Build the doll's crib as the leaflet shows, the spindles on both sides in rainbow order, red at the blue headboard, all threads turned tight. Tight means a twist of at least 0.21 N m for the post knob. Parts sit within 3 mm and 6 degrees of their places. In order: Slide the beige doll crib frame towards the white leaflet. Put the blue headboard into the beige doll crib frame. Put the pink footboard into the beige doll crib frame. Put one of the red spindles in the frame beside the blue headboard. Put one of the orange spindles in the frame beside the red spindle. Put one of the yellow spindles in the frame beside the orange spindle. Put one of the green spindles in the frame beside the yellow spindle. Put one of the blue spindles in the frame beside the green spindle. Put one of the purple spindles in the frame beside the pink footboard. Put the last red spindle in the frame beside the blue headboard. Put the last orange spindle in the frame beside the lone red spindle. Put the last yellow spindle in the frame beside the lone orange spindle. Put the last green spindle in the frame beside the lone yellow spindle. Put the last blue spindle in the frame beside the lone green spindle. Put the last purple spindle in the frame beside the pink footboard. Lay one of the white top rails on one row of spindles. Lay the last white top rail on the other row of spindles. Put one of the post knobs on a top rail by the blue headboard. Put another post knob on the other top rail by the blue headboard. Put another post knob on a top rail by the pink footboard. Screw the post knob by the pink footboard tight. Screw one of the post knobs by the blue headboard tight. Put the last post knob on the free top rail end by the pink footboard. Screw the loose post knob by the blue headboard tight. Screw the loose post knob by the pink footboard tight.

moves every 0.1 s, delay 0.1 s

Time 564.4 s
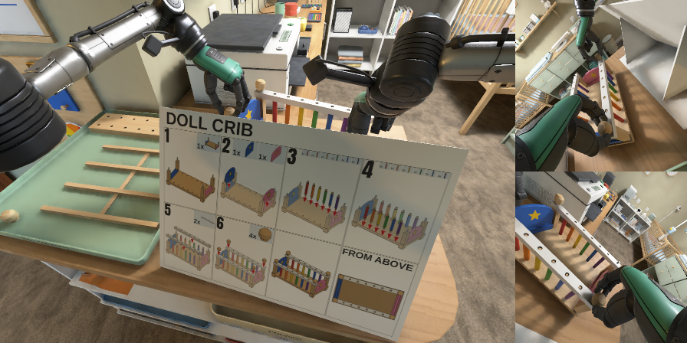C546 R544576340499600500548500587019t511529624i524562625m506565625r490542556l479542551e599513266 L480576372500600500402500522020t515471624i524436625m506436625r490457556l478458551e428534305 E511534

R501499500500535499500t509529489m500486494r500501500
R500499500499519499500t512529489
Rt514528489
Rt516528489
hold
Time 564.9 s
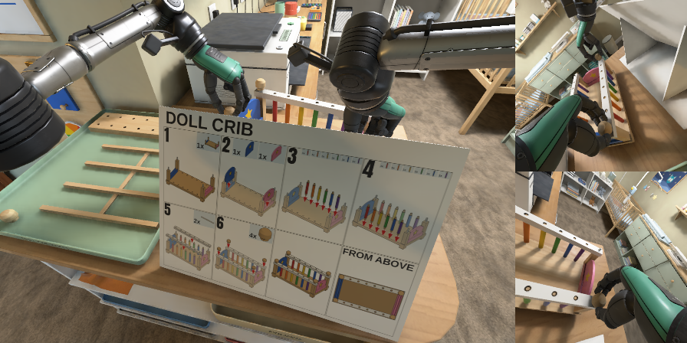C546 R544576340500600499573500568019t507530623i524563625m507565625r490543556l478542551e592512271 L480576372500600500402500522020t515471624i524436625m506436625r490457556l478458551e428534304 E511534

Rt512522493i498491497m499490496
Rt503508498i499496499m500497499
R499499500500499501500t499500500i500499500m500501501
Rt499499500i500501500m500502500
R499499500500498500500t500499500i500502500m500502500
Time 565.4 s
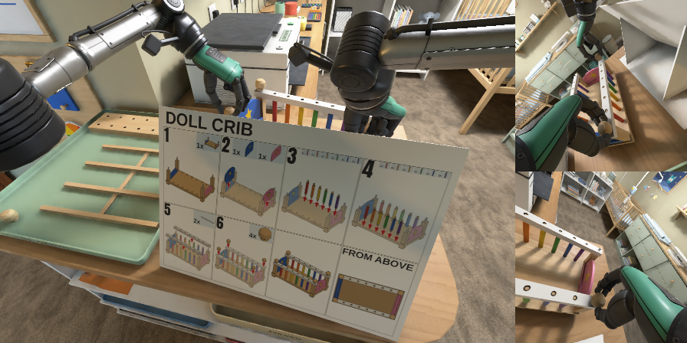C546 R544575340499600500572501569023t507528624i524564625m506566625r490543556l478542551e592512270 L480576372500600500402501522020t515471624i524436625m506436625r490457556l478458551e428534304 E511534

R499500500t500498500i500502500m500503500
R500500500500496500500t502494500i500505500m500505500r500499501l500499501
R500500499500482501500t505495500m500505500r500497503l501498503
R501500499500467501500t506497500m500502500r500498506l500498505e526502481
R501500498501459501500l500500504
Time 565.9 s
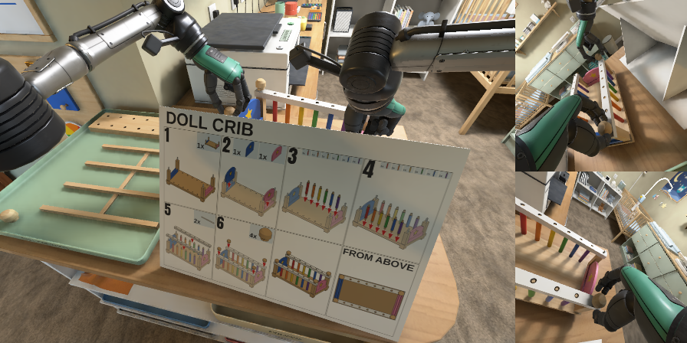C546 R544576340500600499554501584034t512522624i524570625m506572625r490540560l479540554e597513267 L480576372501600500402501522020t515471624i524436625m506436625r490457556l478458551e428534304 E511534

R501499498501460500500r500500503l500500502
R500499499501473500500t502500500r500500502l500500502
R500499500r500500502
Rt501500501r500500502l500500502
Rr500500502
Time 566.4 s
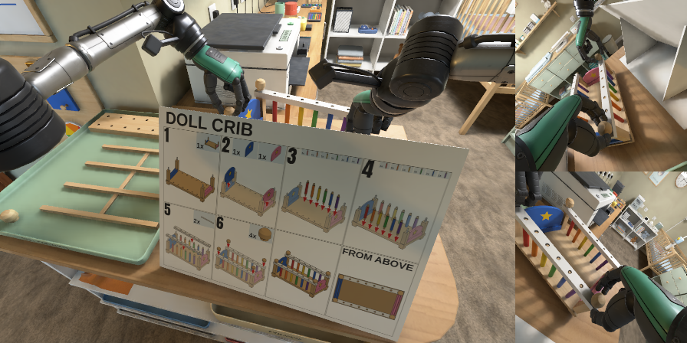C546 R544575340500600500519500598034t515522625i524570625m506571625r490540565l478540558e605515261 L480576372501600500402501522020t515471624i524436625m506436625r490457556l478458551e428534304 E511534

Rr500500502l501500501
Rl501500501
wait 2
Rt500503500m500499501
R500499499500501500500t500506500i500494501m500494501
Rt500506500i500490500m500489500
R500500500500502500500t500506500i500495500m500494500
R500500500t500502499m500499499e497497501
